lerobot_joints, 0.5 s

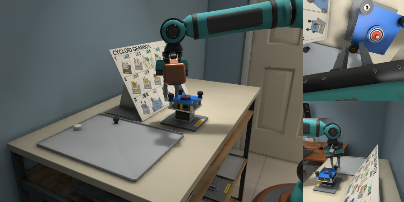R joints -37 -1 100 0 80 -92, 536 352 117, 1 0 -100, -78 -62 -1, 28. Base. Camera -6 1088 399, 62 -72 -32, -76 -65 0
{"j1.pos": -36.7, "j2.pos": -0.6, "j3.pos": 99.7, "j4.pos": -0.4, "j5.pos": 80.3, "j6.pos": -91.9, "grip.pos": 25, "forward.pos": 0.0, "left.pos": 0.0, "turn_left.pos": 0.0}

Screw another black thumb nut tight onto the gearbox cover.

{"j1.pos": -36.4, "j2.pos": -0.7, "j3.pos": 99.8, "j4.pos": 0.3, "j5.pos": 80.3, "j6.pos": -164.6, "grip.pos": 25, "forward.pos": 0.0, "left.pos": 0.0, "turn_left.pos": 0.0}
